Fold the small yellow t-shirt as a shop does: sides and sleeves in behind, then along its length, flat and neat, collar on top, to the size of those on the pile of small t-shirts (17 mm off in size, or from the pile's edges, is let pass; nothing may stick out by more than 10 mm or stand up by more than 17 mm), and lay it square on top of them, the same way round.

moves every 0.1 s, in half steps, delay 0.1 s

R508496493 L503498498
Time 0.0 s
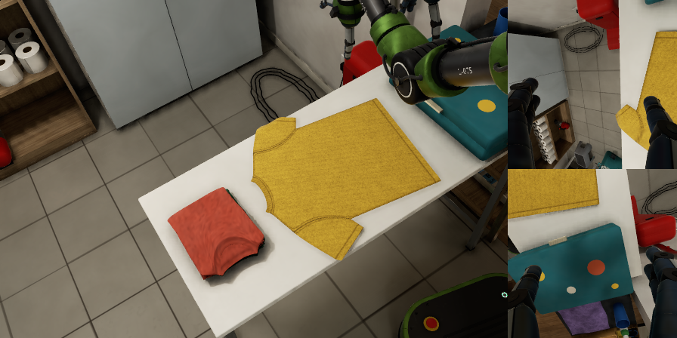C554 R582719507500600500468500595126t500425646i512574647m488574647e629635459 L530718510485588546528548417126t500575645i512426647m488426647e561673417

B500503502
B499512507
B498524513
B496536519
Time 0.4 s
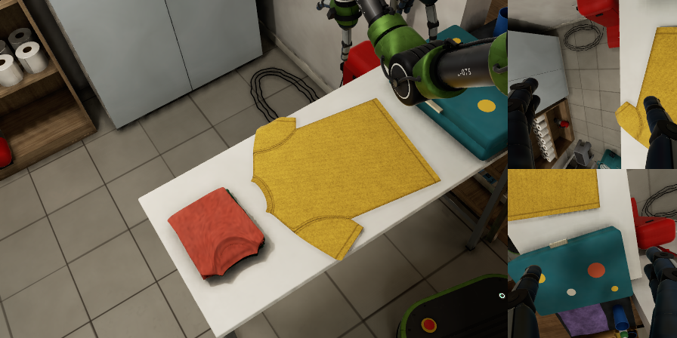C554 R578719505500600500467500594126t500425646i512574647m488574647e626635459 L526718508484588545529548417126t500575645i512426647m488426647e558673416

B495545525
L488500491 B494552529
B494555531
B494556531
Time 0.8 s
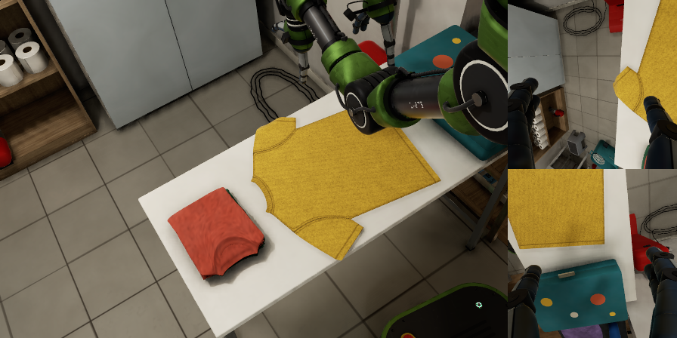C554 R546719490500600500459500591126t500425646i512574647m488574647e602635449 L494719489481588544535548420126t500575645i512426647m488426647e537673402

B494553529
B495548527
B495541523
B496532518
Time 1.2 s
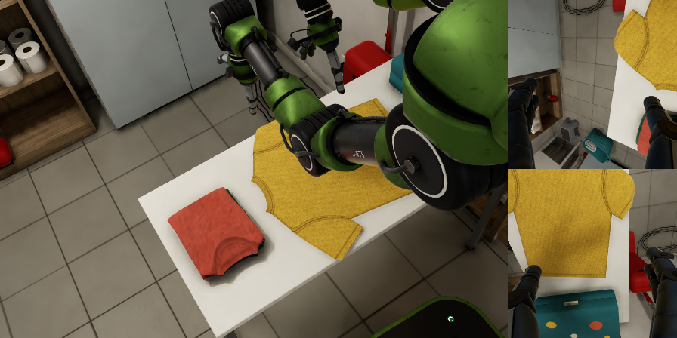C554 R514719472501600500452500588126t500425646i512574647m488574647e572635436 L462719465477588542542548423126t500575645i512426647m488426647e512673382

B498521512
B500510506
hold
hold
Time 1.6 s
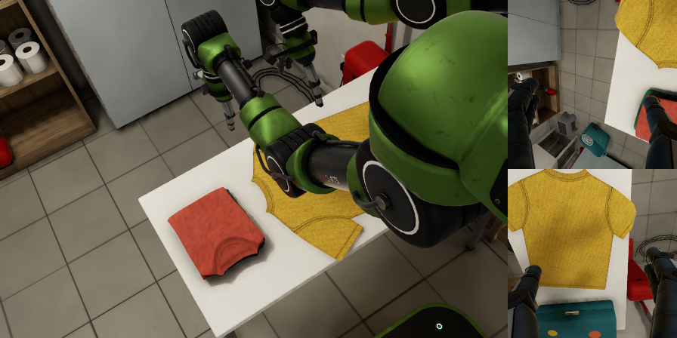C554 R503719464501600500449500586126t500425646i512574647m488574647e560635429 L452718456476588542545548424126t500575645i512426647m488426647e502673373

hold
hold
R500494487
hold
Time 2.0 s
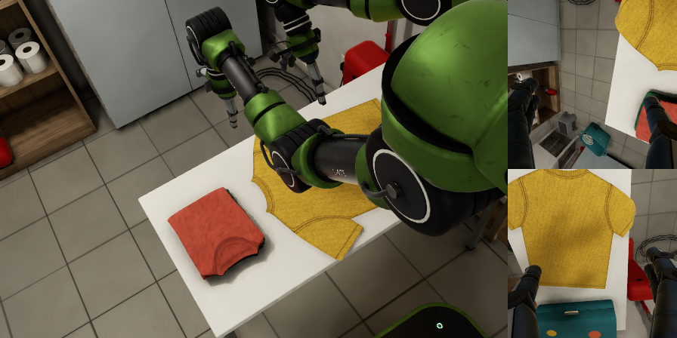C554 R505719465500600500449500586126t500425646i512574647m488574647e560635429 L453718458476588541544548424126t500575645i512426647m488426647e502673373

hold
hold
hold
hold
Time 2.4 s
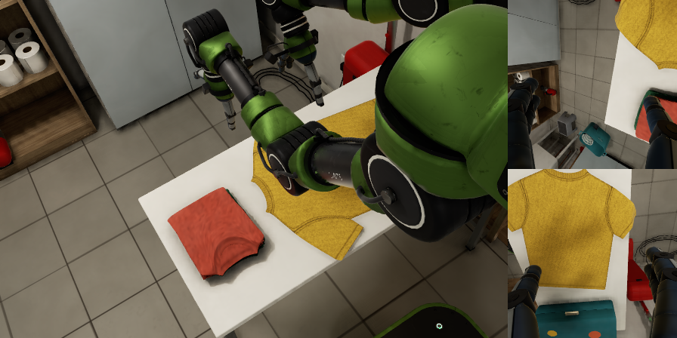C554 R504719465500600500449500586126t500425646i512574647m488574647e560635429 L452719457476588541545548424126t500575645i512426647m488426647e502673373

hold
hold
R506498498501498502500t500507500i500493500m500493500 L503498495503502501500t500492500i500508500m500508500
R506502504502498506500t500512500i500488500m500488500 L506498492505504503500t500488500i500512500m500512500
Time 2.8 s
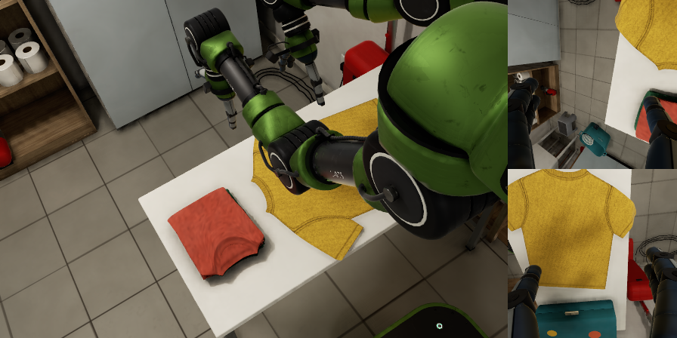C554 R504719465500600500449500586126t500425646i512573647m488573647e560635429 L453718457476588541544548424126t500575646i512426647m488426647e502673373

R508504510501496508500t500511500i500489500m500489500e512514504 L507500489508508504500t500489500i500511500m500511500
R507506515502494512500t500510499i500490499m500490499 L508500487508510504500t500489500i500511500m500511500
R506510519503490514500t500511500i500489500m500489500 L511502484510512505500t500489500i500511500m500511500
R506512523504488518500t500511500i500489500m500489500 L513500481510514505500t500489500i500511500m500511500
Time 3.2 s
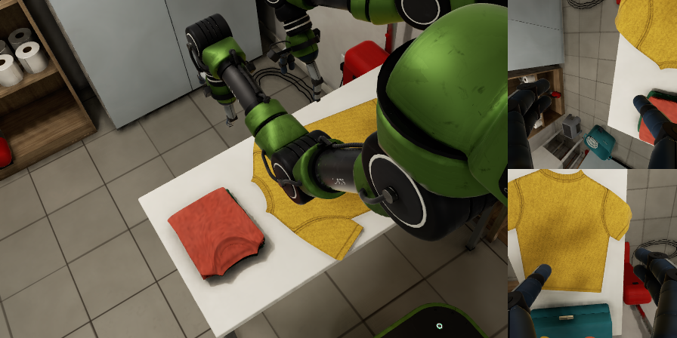C554 R504720467495600501447497585101t500440646i512558647m488558647e561637429 L453719456476586546540552424101t500560646i512442647m488442647e503676370

R506514525504488520500t500512500i500488500m500488500 L513502477511518507500t500489500i500511500m500511500
R508514529507486521500t500511500i500489500m500489500 L514500472511520507500t500489500i500511500m500511500
R508514531508482523500t500511500i500489500m500489500 L515502470511522509500t500489500i500511500m500511500
R509516533508480525500t500511500i500488500m500488500 L517502469511524509500t500489500i500511500m500511500
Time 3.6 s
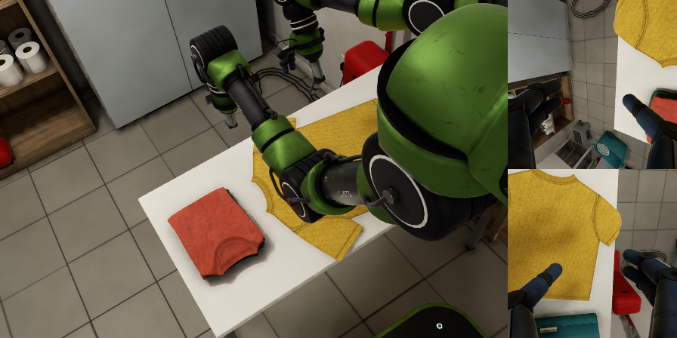C554 R504723473484599503441488580073t500454646i512544647m488544647e565644429 L455719452479581554530558424073t500546646i512455647m488455647e506681364

R509516533509480527500t500512500i500488500m500488500 L517502469511526509500t500489500i500512500m500512500
R510514530511478526500t500512500i500488500m500488500 L517502469509526509500t500488500i500512500m500512500
R512512530510478524500t500512500i500489500m500489500 L519502468509526509500t500497499i500503499m500503499
R513512525512476523500t500508498i500493499m500493499 L520502470507526508500t500486497i500510498m500510498
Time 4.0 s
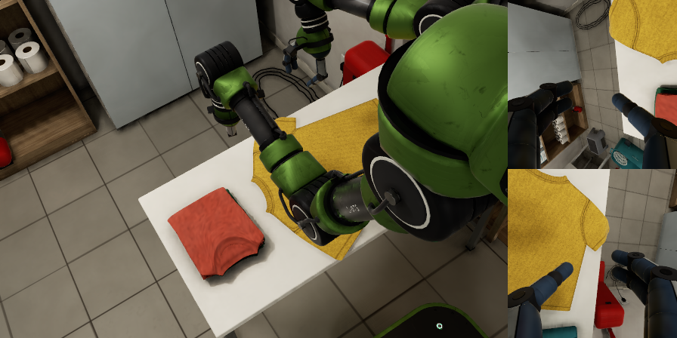C554 R504726479469595505434475571045t500469646i512530647m488530647e571652429 L458719447483577562515564425046t500532646i512469647m488469647e510686356

R514510523511476521500t500503500i500497500m500497500 L520502470505526509500t500497499i500502499m500502499
R517510520511476521500t500508498i500494499m500494499 L520502470505526509500t500487497i500510498m500510498
R516508516513476519500t500516495i500487497m500487497 L519504468506526511500t500501501i500501501m500501501
R519508513513474519500t500503499i500497499m500497499 L519502468506526511500t500494499i500505500m500505500
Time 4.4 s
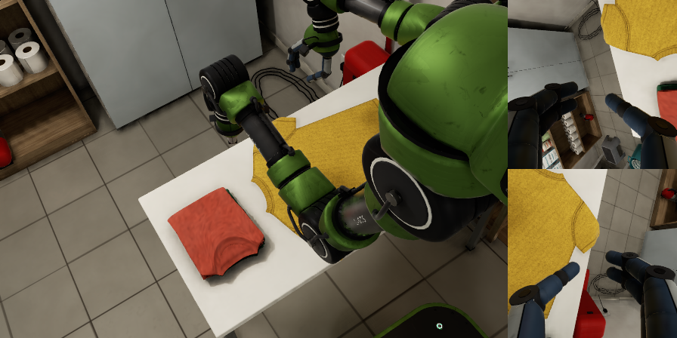C554 R506728483456590505429462559028t500478644i512523646m488523646e577659428 L461720442489574567500567426030t500522644i512476645m488476645e513690350

R520506510514474516500t500494502i500503501m500503501 L520502470503528509500t500505502i500498501m500498501
R522506508514474516500 L521502470503528509500
R522506503514474516500i500504501m500504501 L522502472501526510500
R523506501514474516500 L521504470501526510500
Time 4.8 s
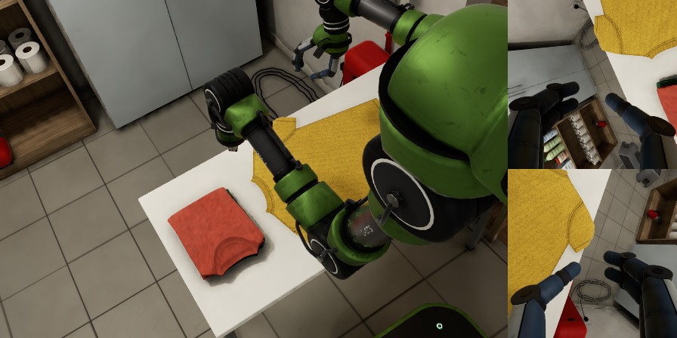C554 R509729485447584504425450544029t500476645i512523646m488523646e582666426 L464721437496572570484568429034t500526645i512475646m488475646e516693344

R525506498515472514500 L521502470501526510500
R526506496515472512500 L520502470502528512500
R527504491515470512500 L522502472500528513500
R528504489514470510500 L522502472500528513500
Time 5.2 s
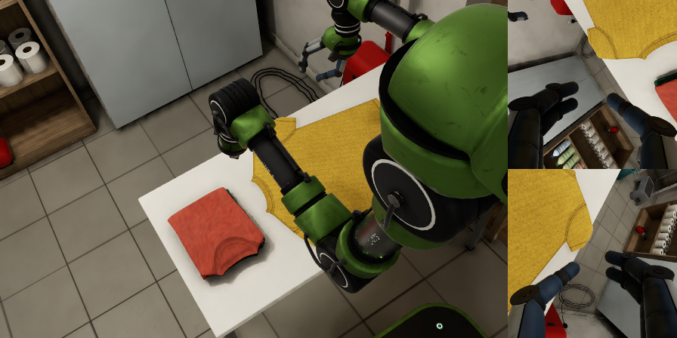C554 R512730485439580502424441527031t500475645i512524646m488524646e588673423 L468721432503571570469567433035t500527646i512475646m488475646e520695338

R528504489516470509500 L524502471499528511500
R529504486516472509500 L522502472499528511500
R530504482517470507500 L523502473499528511500
R531504479517470507500 L525502473498528513500
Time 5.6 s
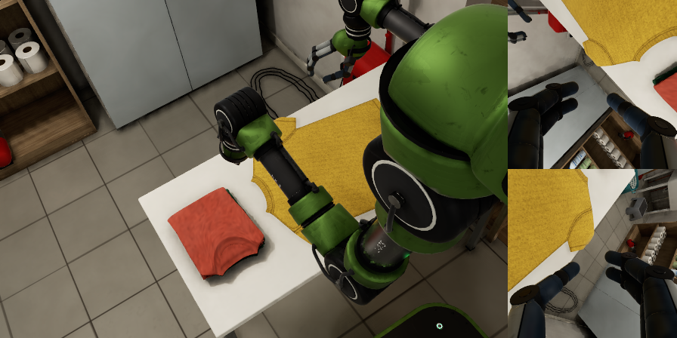C554 R517731483435576498424435508031t500475645i512524646m488524646e594678419 L471722428510572569453565439035t500527646i512475646m488475646e523696334

R533504478516470505500 L525500473498528513500
R534504476516470505500 L525502473498528513500
R534504474516468505500 L525500473497528511500
R535504472516468503500 L525502473497528511500
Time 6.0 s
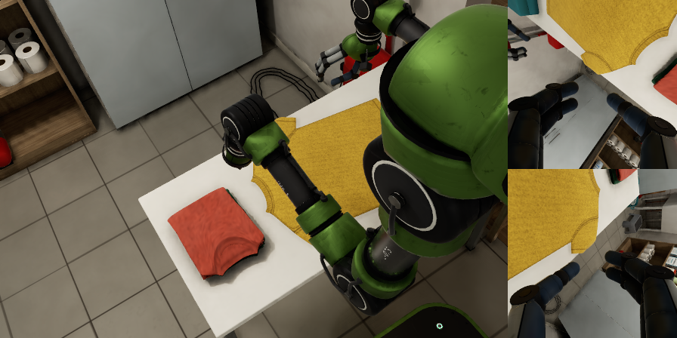C554 R522732479434574493427433487031t500475645i512524646m488524646e599684413 L475722423516574566439560448035t500527646i512475646m488475646e526697330

R535504472518468503500 L525500473496530514500
R536502469517468501500 L527502472496530514500
R537504466517468501500 L527502474496530514500
R539504466517468501500 L527502474496530514500
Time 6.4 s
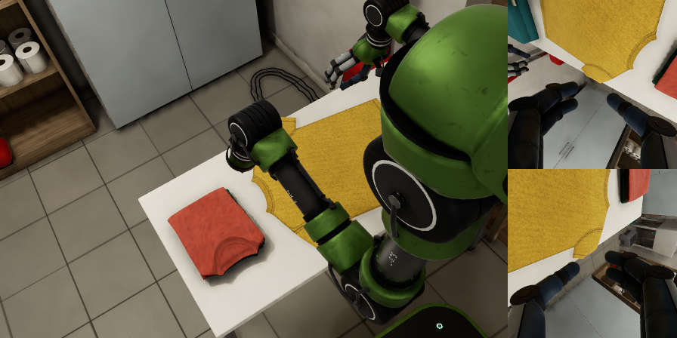C554 R528733474435575488432435467031t500475645i512524646m488524646e604688407 L480723419521576561426554459035t500527646i512475646m488475646e529698326

R539504466516468499500 L527502474496530514500
R539502466516468499500 L527500474494532515500
R539502464518468496500 L527502474494532515500
R540504463518468496500 L528500476494532515500
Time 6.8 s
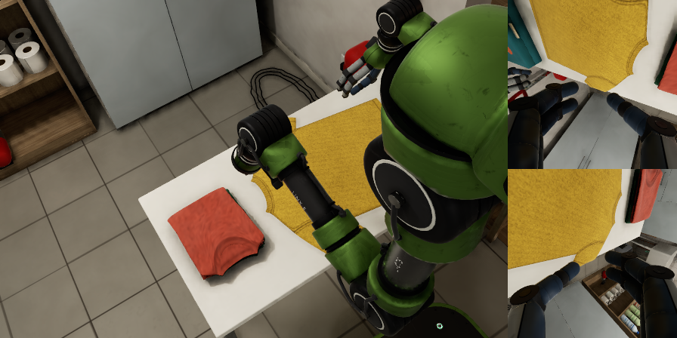C554 R535733468438577483440439448031t500475645i512524646m488524646e609692401 L484723414525580554416546472035t500527646i512475646m488475646e532698322

R540502463518468496500 L529502473494532515500
R542502461517468494500 L529502473494532515500
R544500462517468494500 L530502475495532516500
R544502460516468492500 L530502475495534516500
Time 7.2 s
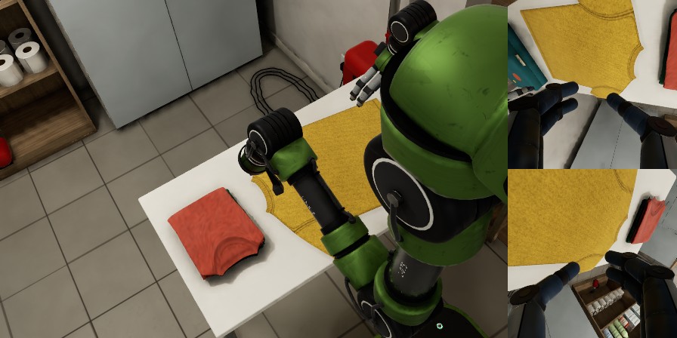C554 R542734462444580480449448432031t500475645i512524646m488524646e614695394 L489724410528584547408537487035t500527646i512475646m488475646e534698318

R544500462516466492500 L530500475493534517500
R542500463518466492500 L532502475492534515500
R544498462518466492500 L532502477492534515500
R544498462518468490500 L532502477492536515500
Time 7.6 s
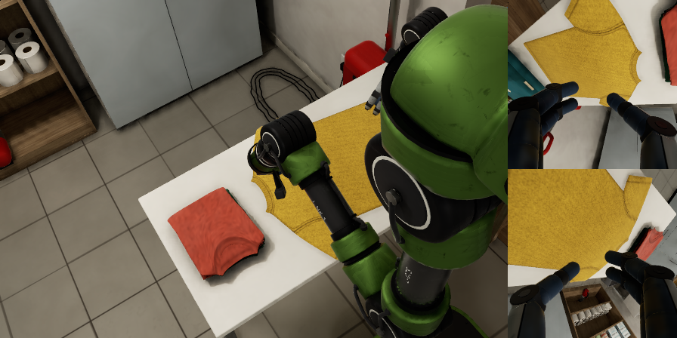C554 R549734456452585478462458418031t500475645i512524646m488524646e620697387 L494725406528589537404528505035t500527646i512475646m488475646e537698314

R546496461518468490500 L532502477493536517500
R547496463517468488500 L532500477493536517500
R547496465517468488500 L534502476493536517500
R546494466517468488500 L534500476493538517500
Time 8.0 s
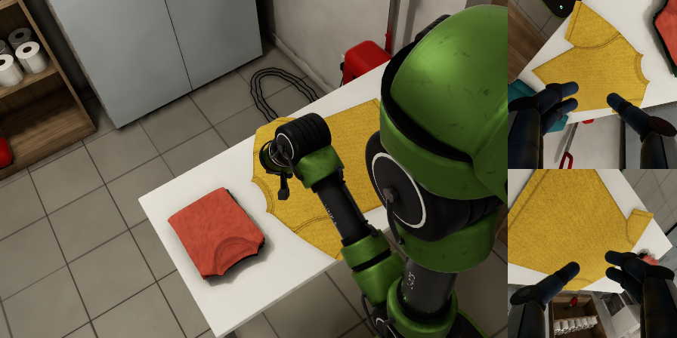C554 R557734449462590479477469408031t500475645i512524646m488524646e625698379 L499725401526593528405519525035t500527646i512475646m488475646e539698309

R546492466517466488500 L534502476491538518500
R546492468518466485500 L534502476491540518500
R548490467518468485500 L534502476491540518500
R549488469518468485500 L534502476491540518500
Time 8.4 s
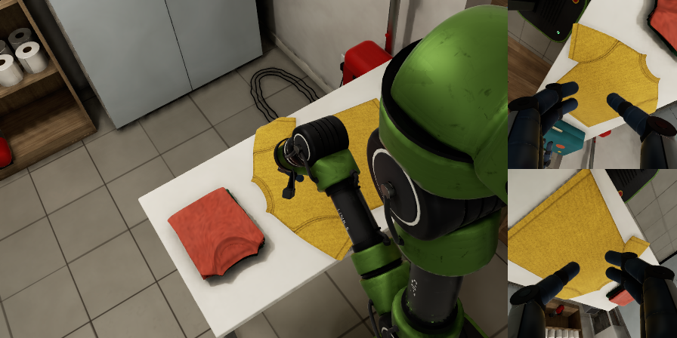C554 R565733444474595482494480402031t500475645i512524646m488524646e631698372 L505726397521596517412511545035t500527646i512475646m488475646e540697305

R547486470518468485500 L537502477491542518500
R547486472518468484500 L537502477491542518500
R544486473518470484500 L535502478493542517500
R540484476516472484500 L531502479495538516500
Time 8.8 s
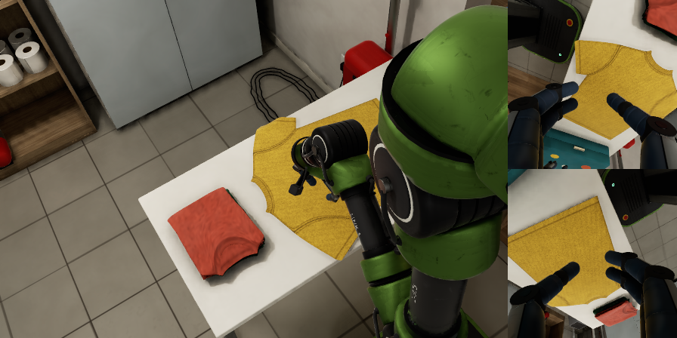C554 R574731439485598489511491401031t500475645i512524646m488524646e637698365 L511726393513599508425505565035t500527646i512475646m488475646e540696299

R537484479515474487500 L530502482494534515500
R534484482513476487500 L526502483494532515500
R529486486511480490500 L525500485496528512500
R523488488509484491500 L519500487497524509500
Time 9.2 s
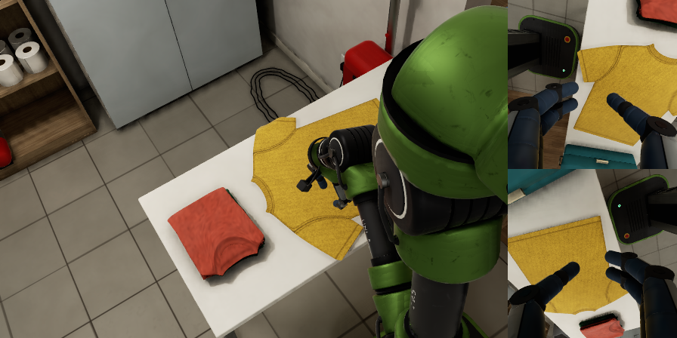C554 R580728436495600496526497403031t500475645i512524646m488524646e642697360 L515727390505600502439501580035t500527646i512475646m488475646e539695294

R518490490506488494500 L516500491496518508500
R514494491504490494500 L512500492497514505500
R509496495 L509500495
hold
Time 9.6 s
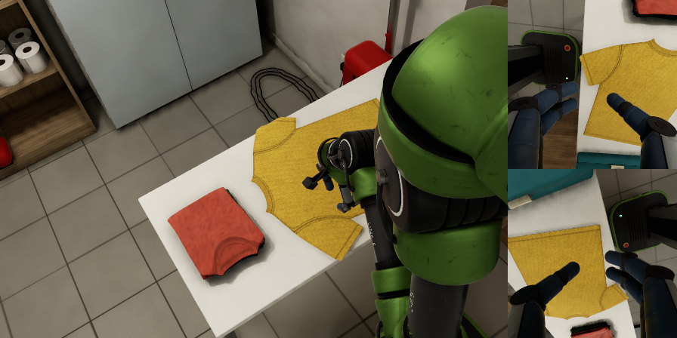C554 R583727435499600500533500406031t500475645i512524646m488524646e645696357 L518727389500600500448500586035t500527646i512475646m488475646e538695291

L501500497500502500500
hold
hold
hold
hold
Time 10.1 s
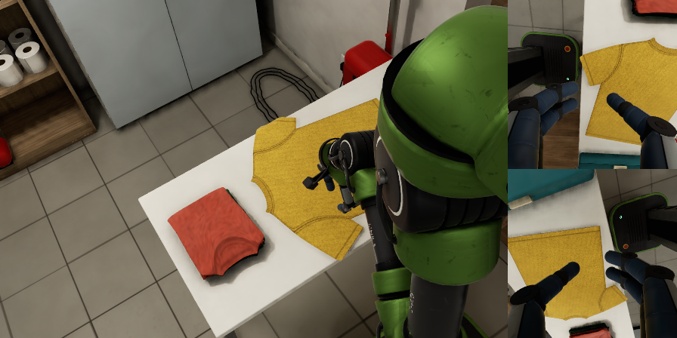C554 R583727434500600500533500406031t500475645i512524646m488524646e645696357 L518727388500600500449500586035t500527646i512475646m488475646e538694291

hold
R501498497
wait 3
R501502497 L502502499
R501512497e502510499 L502510499e498510501
R502526499e500524500 L501524497e500524500
R500540500e500540500 L501540497e500540500
R500554500e502548499 L501554497e499548498
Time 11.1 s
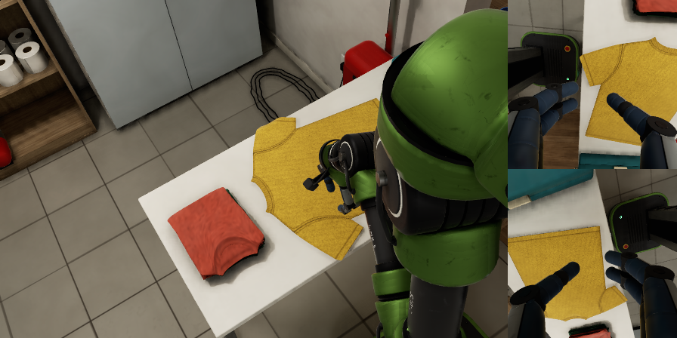C554 R584729434500600500533500406031t500475645i512524646m488524646e645697357 L518729388500600500449500586035t500527646i512475646m488475646e538696291

R499560498e502552499 L502562499e499552498
R501560497e504552499 L500562500e499552498
R501556497e502552499 L500556500e500552500
R502552499e502552499 L499552498e500552500
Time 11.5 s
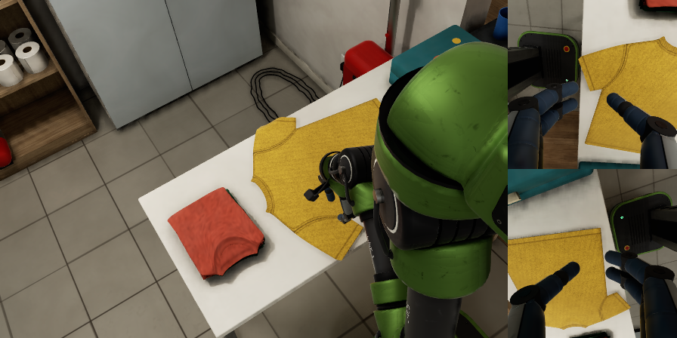C554 R583739434500600500533500406031t500475645i512524646m488524646e645706356 L518739388500600500449500586035t500527646i512475646m488475646e538704290

R500552500e500552500 L501550497e500552500
R500550500e500552500 L501550497e500552500
R500550500e500552500 L501550497e500552500
R502548499e500552500 L500550500e498552501
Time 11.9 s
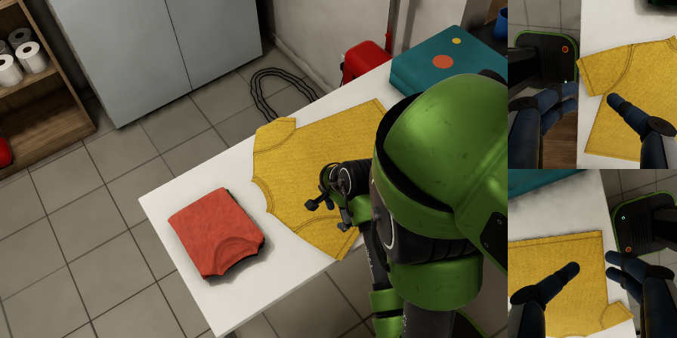C554 R583748434500600500533500406031t500475645i512524646m488524646e646714356 L518748388500600500449500586035t500527646i512475646m488475646e538713290

R502550499e500552500 L500550500e499552503
R501550497e500552500 L500550500e498552501
R499552498e500552500 L501552497e500552500
R499548498e501552502 L501548497e498552501
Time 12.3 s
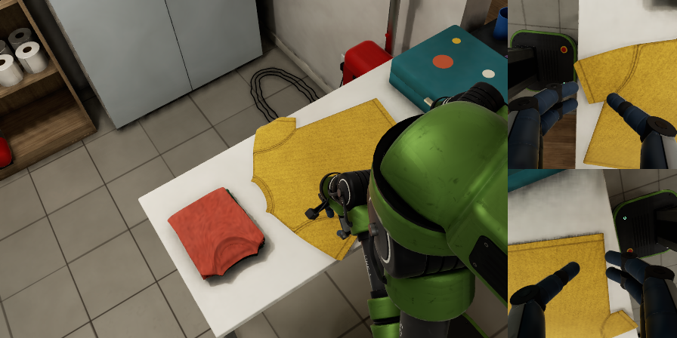C554 R584757434500600500533500406031t500475645i512524646m488524646e646723356 L518757388500600500449500586035t500527646i512475646m488475646e538722290

R500538500e499554503 L501538497e499554504
R500524500e497540503 L500524500e499540504
hold
hold
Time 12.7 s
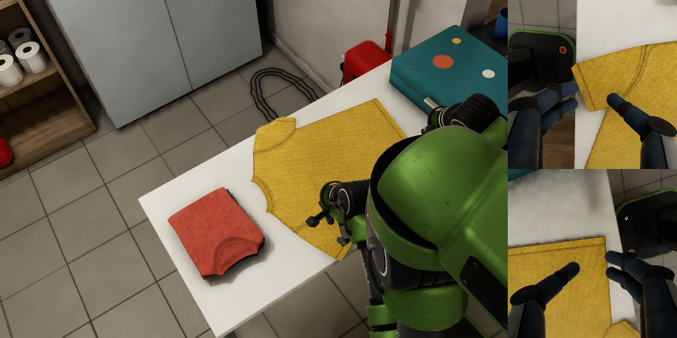C554 R583764434499600500533500406031t500475645i512524646m488524646e645732357 L518764388500600500449500586035t500527646i512475646m488475646e538731291

hold
hold
R501516497 L501516497
R501530497 L499530496
R499540498 L499540496
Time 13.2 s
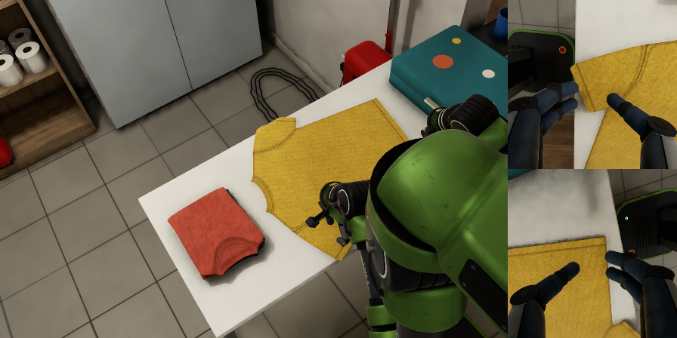C554 R583765434499600500533500406031t500475645i512524646m488524646e645733357 L518765388500600500449500586035t500527646i512475646m488475646e538732291

R500540500502500499500 L498540494
R498538501 L496538495
R498534501 L496534495
R498532501 L496532495
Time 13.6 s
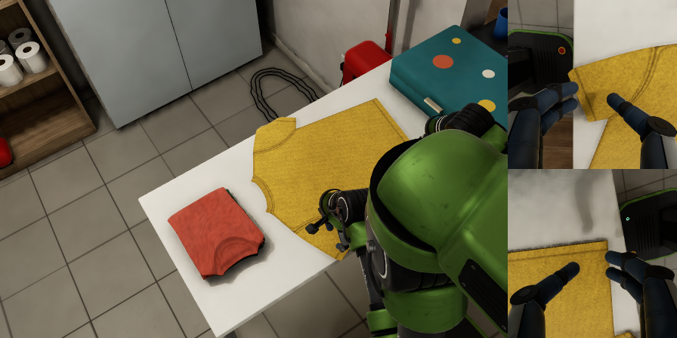C554 R583771434500600500533500406031t500475645i512524646m488524646e646732356 L518771388500600500450500586035t500527646i512475646m488475646e539731289

R500528500 L496528495
R500526500 L499526496498500501500
R500522500 L499522498
R499520498 L499518498
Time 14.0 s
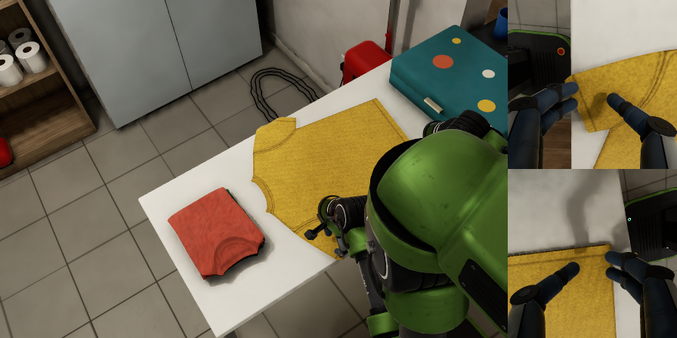C554 R583777435500600500533500406031t500475645i512524646m488524646e647732355 L517777387500600500449500586035t500527646i512475646m488475646e540730287

R499516498 L499516498
R499514498 L499512498
R502510499 L500510500
R502506499 L502508499
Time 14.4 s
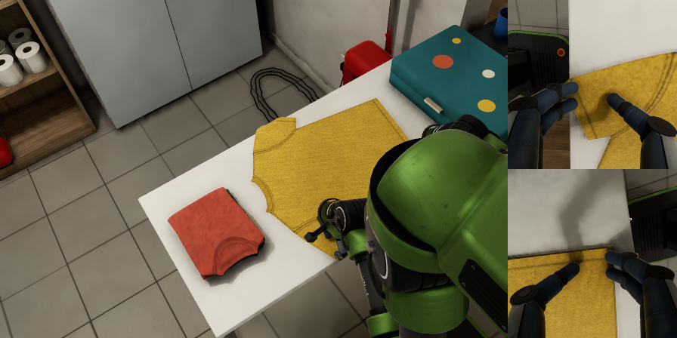C554 R583780435500600500533500406031t500475645i512524646m488524646e647732355 L517780387500600499450501586035t500527646i512475646m488475646e540730287

R502504499
hold
hold
Rt500499500 L500502500m500499501
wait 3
R500504500 L500504500
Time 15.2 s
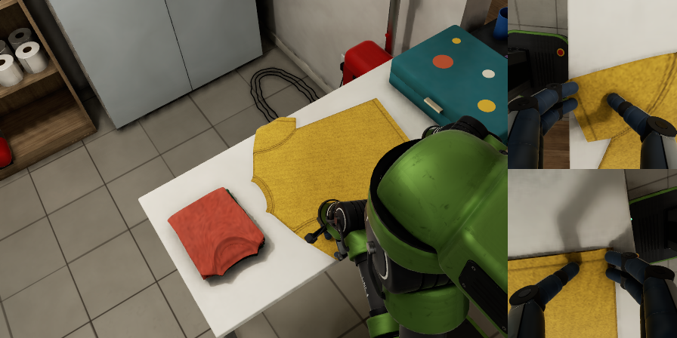C554 R583781435500600500533501406032t500475645i512524646m488524646e647732355 L517780387500600499449500586035t500527645i512475646m488474647e540730287

R500506500i500501501 L500506500t500501500
L499508498
R500508500
Rt500500501m500501501 Lm500498500
L500508500
hold
Li500499501m500498501
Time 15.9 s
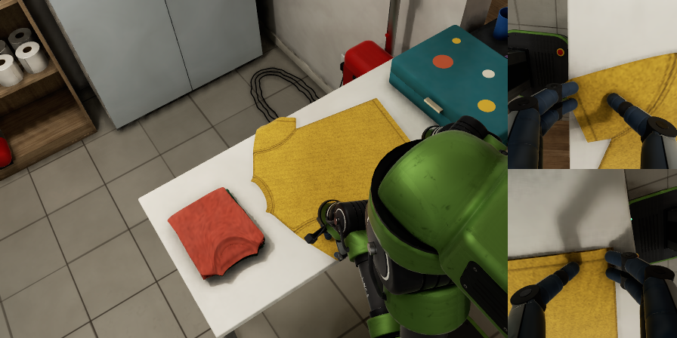C554 R583780435500600501533501406032t500475646i512524646m488524647e647732355 L517781387500600500449500586035t500527645i512475646m488474646e540730287

hold
Rt500506499i500496500m500495500 Lt500496501i500504501m500503501
R501508502i500495500 L499506503i500505500
R499506504t500506500m500495500 Lt500495500i500505500m500504500
R498506507t500505500i500496500m500495500 L497506505t500494500i500506500m500505500
R498506507t500505500i500496500m500495500 L496506506t500494500i500505500m500505500
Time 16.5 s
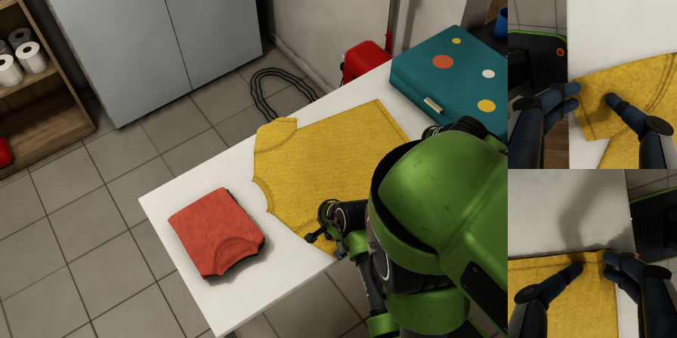C554 R583781435500600500533500406023t500480645i512520646m488520646e647732355 L517780387500600500449500586030t500524646i512478647m488476647e540731288

R498506507t500505500i500496500m500495500 L496506506t500495500i500505500m500505500
Rt500505500m500496500 L496506506t500495500i500505500m500505500
R499506504t500505500i500497500m500496500 L497506505t500495500i500505500m500504500
R499506504t500505500i500497501m500496501 L497506505t500495500i500505500m500504500
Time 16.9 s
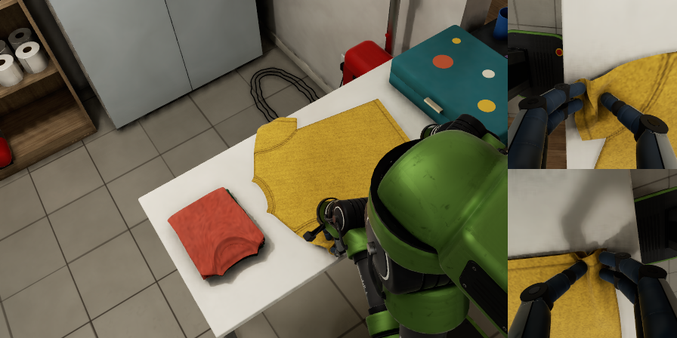C554 R582781436500600501533501406012t500486645i512516646m488515646e646733356 L516781389500600500450500586018t500518645i512484647m488482646e540731289

R498506507t500505500i500497501m500496501 L497506505t500495500i500505500m500504500
Rt500505500i500496500m500496500 L496506506t500495500i500505500m500504500
R500506506t500505500i500495500m500495500 L496506506t500495500i500505500m500504500
R500506506t500505500m500495500 Lt500495500i500505500m500504500
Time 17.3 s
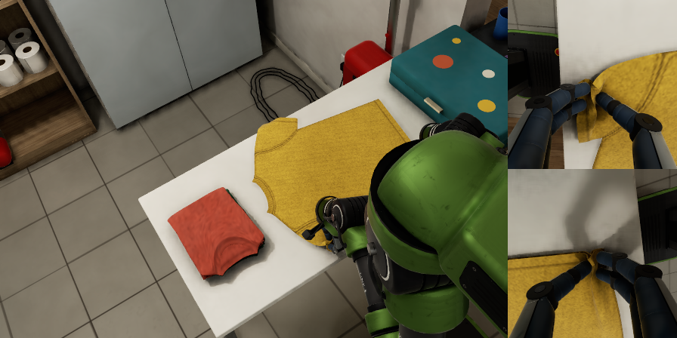C554 R582780437500600501533501406003t500491646i512513646m488510647e645733356 L515781390500600500449500586007t500512645i512489647m488487646e540731290

Rt500505500i500496500m500495500 Lt500495500i500505500m500504500
Rt500502500i500495500m500499500 L498506501500500500500t500495500i500505500m500504500
Rt500501499i500494499m500499499 Lt500495500i500506500m500504501
Ri500496499 Lt500500499i500502499m500504500
